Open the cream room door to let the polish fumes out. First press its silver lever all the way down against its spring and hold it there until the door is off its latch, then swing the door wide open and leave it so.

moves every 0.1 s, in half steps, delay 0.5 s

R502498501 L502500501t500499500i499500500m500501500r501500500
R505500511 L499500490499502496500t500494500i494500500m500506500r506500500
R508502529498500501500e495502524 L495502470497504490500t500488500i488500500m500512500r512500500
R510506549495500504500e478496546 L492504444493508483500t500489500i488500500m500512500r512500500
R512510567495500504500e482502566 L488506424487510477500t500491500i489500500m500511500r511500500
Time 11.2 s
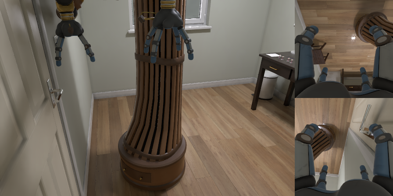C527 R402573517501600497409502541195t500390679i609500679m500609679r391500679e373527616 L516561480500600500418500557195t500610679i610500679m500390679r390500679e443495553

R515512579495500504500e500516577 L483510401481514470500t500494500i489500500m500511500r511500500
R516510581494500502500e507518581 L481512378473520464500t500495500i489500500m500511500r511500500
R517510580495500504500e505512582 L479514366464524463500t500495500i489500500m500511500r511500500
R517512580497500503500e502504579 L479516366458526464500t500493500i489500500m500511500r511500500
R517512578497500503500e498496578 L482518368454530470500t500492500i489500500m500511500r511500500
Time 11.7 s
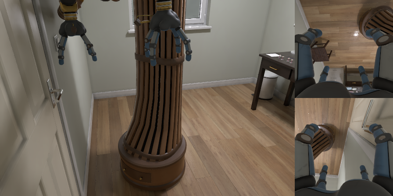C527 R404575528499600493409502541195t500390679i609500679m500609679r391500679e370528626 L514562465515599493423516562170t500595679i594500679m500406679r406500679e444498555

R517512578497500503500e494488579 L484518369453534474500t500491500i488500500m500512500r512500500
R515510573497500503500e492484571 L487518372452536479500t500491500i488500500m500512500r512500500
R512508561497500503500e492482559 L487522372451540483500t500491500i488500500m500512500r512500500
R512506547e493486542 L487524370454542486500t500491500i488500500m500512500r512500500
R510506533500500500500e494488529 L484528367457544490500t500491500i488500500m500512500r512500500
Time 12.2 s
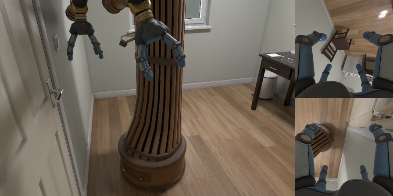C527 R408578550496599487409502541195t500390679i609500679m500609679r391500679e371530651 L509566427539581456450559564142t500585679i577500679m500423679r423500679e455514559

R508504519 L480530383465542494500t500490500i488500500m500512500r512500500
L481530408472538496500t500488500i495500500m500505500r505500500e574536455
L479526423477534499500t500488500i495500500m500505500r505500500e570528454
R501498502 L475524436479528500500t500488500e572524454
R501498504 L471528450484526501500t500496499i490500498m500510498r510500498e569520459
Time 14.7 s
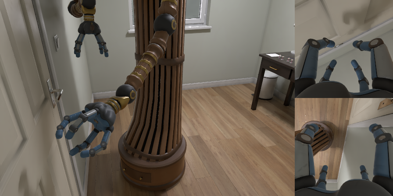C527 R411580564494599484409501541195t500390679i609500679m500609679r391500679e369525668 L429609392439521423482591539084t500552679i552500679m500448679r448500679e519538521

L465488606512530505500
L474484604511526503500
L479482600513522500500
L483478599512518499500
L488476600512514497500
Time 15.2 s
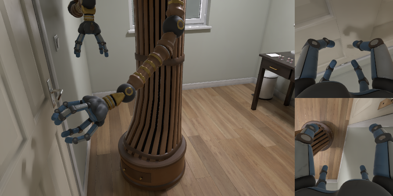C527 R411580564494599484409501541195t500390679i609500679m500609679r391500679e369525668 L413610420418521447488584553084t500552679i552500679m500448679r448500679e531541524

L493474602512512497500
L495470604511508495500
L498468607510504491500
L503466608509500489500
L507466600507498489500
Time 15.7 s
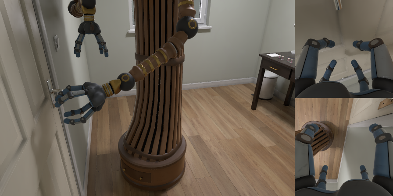C527 R411580564494599484409501541195t500390679i609500679m500609679r391500679e369525668 L406605451410527465498577564084t500552679i552500679m500448679r448500679e548541525

L507468588505496490500
L506474569503496491500e516490491
L506480548502496493500e509490489
L505486530e504494493
L502492514502500499500e501498496
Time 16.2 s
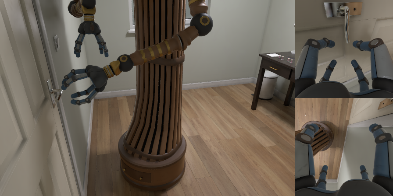C527 R411580564494599484409501541195t500390679i609500679m500609679r391500679e369525668 L406598476413537468504572570084t500552679i552500679m500448679r448500679e564538523

hold
L501498502500500500500
hold
hold
hold
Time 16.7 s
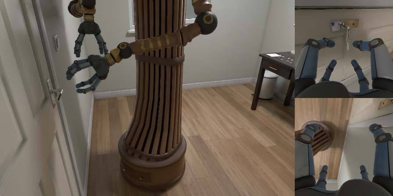C527 R411580564494599484409501541195t500390679i609500679m500609679r391500679e369525668 L408594487416542466506570572084t500552679i552500679m500448679r448500679e567536522

hold
R503498503 L503496503
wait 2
L502498501
hold
L501500502t500497500i497500500m500503500r503500500
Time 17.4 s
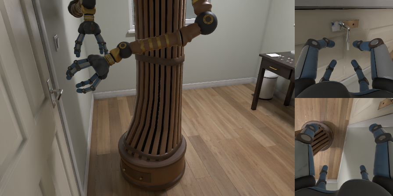C527 R411580564494599484409501541195t500390679i609500679m500609679r391500679e369525668 L407594488416542466506570571084t500552679i552500679m500448679r448500679e567537522

L496512499t500491500i491500500m500509500r509500500
L487526498499500504500t500488500i488500500m500512500r512500500
L473538493500500506500t500488500i487500500m500513500r513500500
L464542490498498507500t500488500i487500500m500513500r513500500
L461540489497498505500t500488500i487500500m500513500r513500500
L463534488499500504500t500487500i487500500m500513500r513500500
L464526485499500504500t500487499i487500499m500513499r513500499
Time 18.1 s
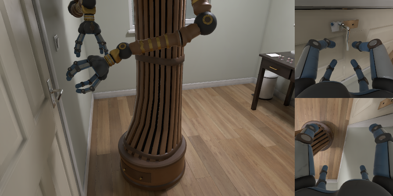C527 R411580564494599484409501541195t500390679i609500679m500609679r391500679e369525668 L406597487415541466505570571069t500544679i545500679m500455679r455500679e565539525

L464520485t500487499i486500499m500514499r514500499
L467516489t500497499i494500498m500506498r506500498
L471514488t500497498i492501496m500507496r507500496
L472512490t500497497i492503495m500505496r505499496
L472510490t500496497i492502495m499507496r507497496
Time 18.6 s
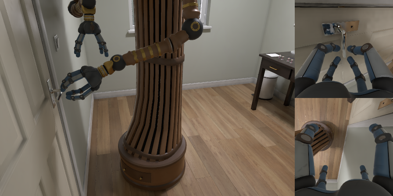C527 R411580564494599484409501541195t500390679i609500679m500609679r391500679e369525668 L395607483414536465501571571031t500524679i526500679m500474679r474500679e550546535

L479508492t500497498i494501496m498508496r507497496
L488504495t500497499i495500498m498507497r506499498
L495504497t500497499i496500498m499505498r504500498
L498506499t500497499i496500498m500505498r504500498
L500508500t500503504i505500505m500496505r495500505
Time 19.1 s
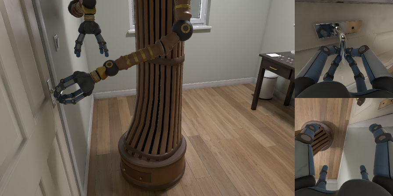C527 R411580564494599484409501541195t500390679i609500679m500609679r391500679e369525668 L386611480414536465501571571014t500517676i515500675m502483676r484501675e539547536

L500508500t500502504m500496505
L500510500502500501500i503500505r497500505
L500514500507500502500t500495498i494500497m500507497r506500497
L498512501511500503500t500499500i499500500m500501500r501500500
Lt500501500m499500500
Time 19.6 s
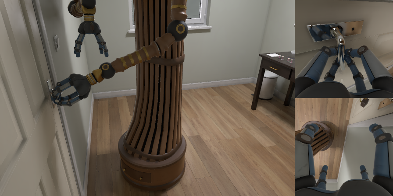C527 R411580564494599484409501541195t500390679i609500679m500609679r391500679e369525668 L383614479414536465501571571007t500514676i513500674m500487675r487500675e534547537

Lt500502501
hold
L502498501m498500500
L501504502509500502500
L500512500516500504500
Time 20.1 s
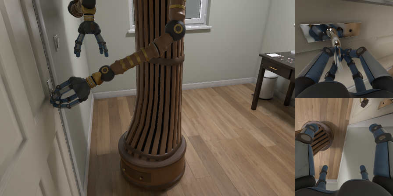C527 R411580564494599484409501541195t500390679i609500679m500609679r391500679e369525668 L382617479413537467500567575010t500514678i514500678m501485679r486500678e532546536

L501518502522498504500
L498518507526500505500
L498518509529500506500
L500518513533500507500
L500516515535500506500m498502499
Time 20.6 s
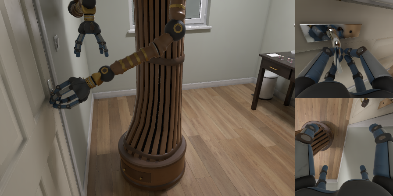C527 R411580564494599484409501541195t500390679i609500679m500609679r391500679e369525668 L382618479413538469499562578012t500515679i515500678m500483679r485500679e531546534

L501514516533502505500
L501516518531502506500
L501514516531500506500m498503499
L501512516529500506500
L501510516524500505500
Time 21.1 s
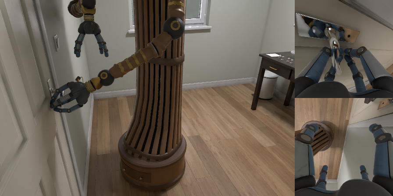C527 R411580564494599484409501541195t500390679i609500679m500609679r391500679e369525668 L380624482411541481496534594013t500515679i515500678m501483679r485500679e528541525

L500508515518500503500m497503499
L500504513511502503500i501500501m497503499
L502502508507500502500i502500501
hold
Li502500501m495504498
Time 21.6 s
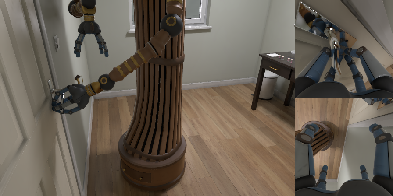C527 R411580564494599484409501541195t500390679i609500679m500609679r391500679e369525668 L380627486409540491495510599012t500515679i515500678m501483679r485500679e524537518

L500500506
hold
L500502508i503500502m494504499
L503504510500500500500
L512504511500502500500
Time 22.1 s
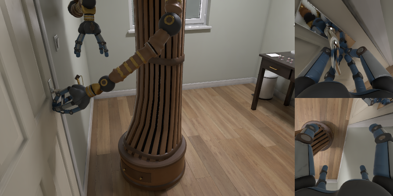C527 R411580564494599484409501541195t500390679i609500679m500609679r391500679e369525668 L379628487408540494495505600012t500515679i515500678m502484679r485500679e523536517

L524504512501504502500i503500502m493505498
L541502513501506502500
L556502513501508502500m491507497
L570502513502510501500
L581502512502512501500m491508496
L594502508499514502500m490509496
L605500502494516502500i503500501
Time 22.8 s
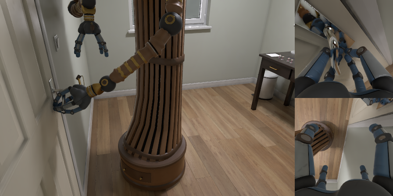C527 R411580564494599484409501541195t500390679i609500679m500609679r391500679e369525668 L384628488408540497499506600014t500515679i516500679m503482680r485500679e527535515

L610494491487516500500m491509496
L609490480479516498500i504499502e582472480
L600482473472516498500i506498502e579472485
L593478468468516499500i507497503m497506497
L585476469465514500500i508497504m498505497
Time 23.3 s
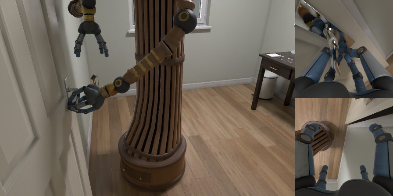C527 R411580564494599484409501541195t500390679i609500679m500609679r391500679e369525668 L407628489409540507511508599013t500516679i514501678m499483680r485500679e546530507

L579476470465512500500i508497504
L576474469465510500500m499504498
L576472469465510500500i508497504m500503498
L578472467465510500500m501502499
L582474466465510500500m502501499
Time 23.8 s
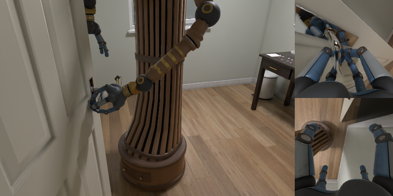C527 R411580564494599484409501541195t500390679i609500679m500609679r391500679e369525668 L432624482411544509525531592009t500515679i513501677m495486678r484501679e569522503

L587474464467510501500i501500501
L593478460471510500500i497501499m501500500
L595486455476510497500i495502497m500499500e547478517
L597492453482510495500m500499500
L597498448488512493500i497501498m499500500
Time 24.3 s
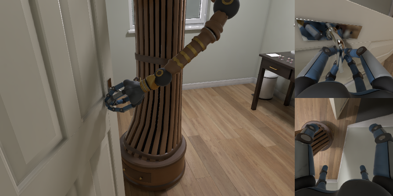C527 R411580564494599484409501541195t500390679i609500679m500609679r391500679e369525668 L453618473412547502534560573008t500515679i520498681m497487677r484501679e588515506

L594500443489512493500m498501500
L587500441491512492500i499500500
L579502443491512492500
L572502447491512492500
L564500450491510492500m499500500
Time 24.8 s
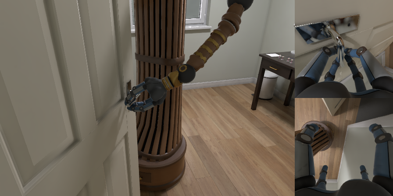C527 R411580564494599484409501541195t500390679i609500679m500609679r391500679e369525668 L481614459414551500543574552012t500516679i517500679m501484678r484500679e601508509

L557500452492510494500m500499500
L553500455494510495500
L548500457494510495500m501499500
L543500460494510495500
L535500465497508497500
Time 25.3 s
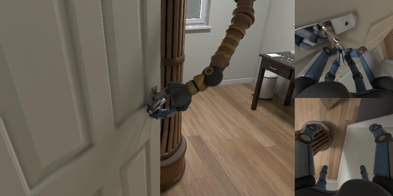C527 R411580564494599484409501541195t500390679i609500679m500609679r391500679e369525668 L502615445417556504553574541010t500516679i516500679m499485678r484500679e601502504

L532498468497506497500
L527498471497506497500
L524498474498506499500
L519498480498506499500
L516498485498504499500
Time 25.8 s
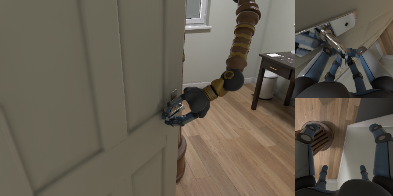C527 R411580564494599484409501541195t500390679i609500679m500609679r391500679e369525668 L517616431421560510560574531012t500516679i516500679m500484678r484500679e594501497

L511498488
L507498494500502500500
L502498499
hold
hold
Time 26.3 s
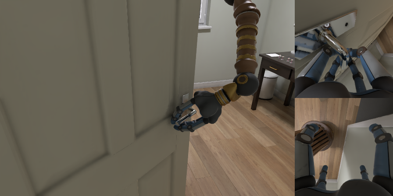C527 R411580564494599484409501541195t500390679i609500679m500609679r391500679e369525668 L523616425422561513562574526012t500516679i515500679m500484678r484500679e585503493

hold
hold
hold
L499496504i501500501
hold
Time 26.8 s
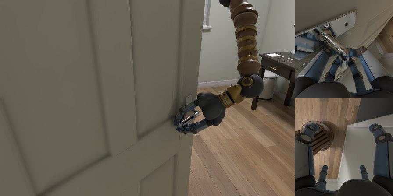C527 R411580564494599484409501541195t500390679i609500679m500609679r391500679e369525668 L524616423422561514562574526012t500516679i515500679m500484678r484500679e582503492

Li502500501
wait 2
L503494503t500506500i508500500m500494500r494500500
L507490502t500512500i515500499m500489500r489500500
L513486502t500516500i522500499m500484501r484500500
L515484502t500517500i528500499m500482501r482500500
L515482502t500517501i531500499m500481501r481500501
L519478501t500514500i527500498m500485500r484500500
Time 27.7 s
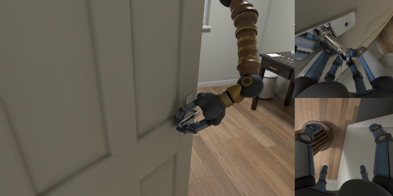C527 R411580564494599484409501541195t500390679i609500679m500609679r391500679e369525668 L524616423422561513562574526012t500516679i516500679m500484678r484500679e582503492

L531472499i520499499m500490500r490500500
L545464497497500497500i500500502
L565454500493500490500i489500503
L584442502488502481500i486500502
L595444512484504475500i491500501
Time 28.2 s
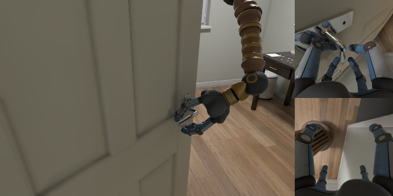C527 R411580564494599484409501541195t500390679i609500679m500609679r391500679e369525668 L528612422422561513562574526059t500540679i548500677m500461679r461500679e587500492

L597452519482506474500
L592458529480512475500
L585462535480516475500i499500500
L571466544481520477500
L557470552482524476500
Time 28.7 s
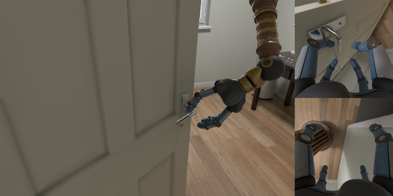C527 R411580564494599484409501541195t500390679i609500679m500609679r391500679e369525668 L546601421429570509570568520072t500546679i549500678m500454679r454500679e608483497

L544474558485528477500e531428520
L532474559486528479500
L520476561487528479500
L512476561490530480500
L505478561490532480500
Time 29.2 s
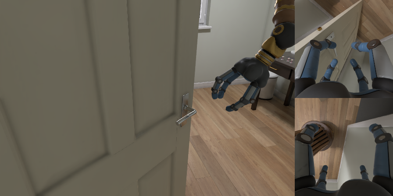C527 R411580564494599484409501541195t500390679i609500679m500609679r391500679e369525668 L570592430449586502586551498072t500546679i546500679m500454679r454500679e625459505

L502478562492532479500e488432489
L496478564494532481500e493448496
L492480565494532481500e493456498
L486480565494532481500e493462498
L481482568496530480500e496476499
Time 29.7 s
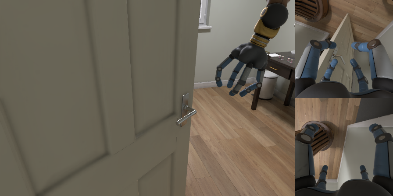C527 R411580564494599484409501541195t500390679i609500679m500609679r391500679e369525668 L577586446468595501589531467072t500546679i546500679m500454679r454500679e627437506

L473480572496530478500e501490504
L464478575493530477500e507506508
L450476577493524475500e501514498
L435474576491518476500
L436478559488510481500
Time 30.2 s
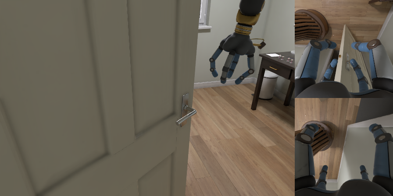C527 R411580564494599484409501541195t500390679i609500679m500609679r391500679e369525668 L576581463486599502579512440072t500546679i546500679m500454679r454500679e626425506

L448486536490502486500
L472494519
L492498507499500498500
hold
hold
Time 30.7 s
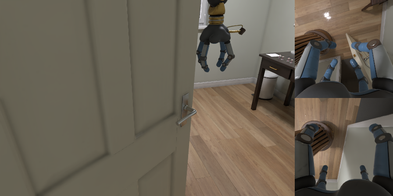C527 R411580564494599484409501541195t500390679i609500679m500609679r391500679e369525668 L564575483508600495564491424072t500546679i546500679m500454679r454500679e626429505

hold
hold
hold
L499500504
L499500504
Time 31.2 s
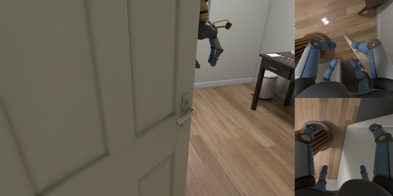C527 R411580564494599484409501541195t500390679i609500679m500609679r391500679e369525668 L559574485512599491563485424072t500546679i546500679m500454679r454500679e624432503

hold
hold
L482494516495500497500e493514490
L462488528488500495500e489528483
L440484536484502494500e477550471
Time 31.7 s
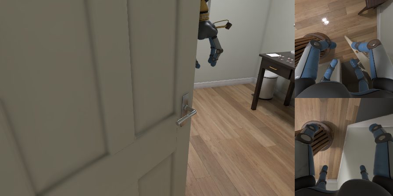C527 R411580564494599484409501541195t500390679i609500679m500609679r391500679e369525668 L559574486512599491563486424072t500546679i546500679m500454679r454500679e624432503

L420482540479502492500e459576454
L408482529476502490500e435588436
L405484511476502490500e411588426
L407490488476502490500e411598439
L414494469476502490500e421602459
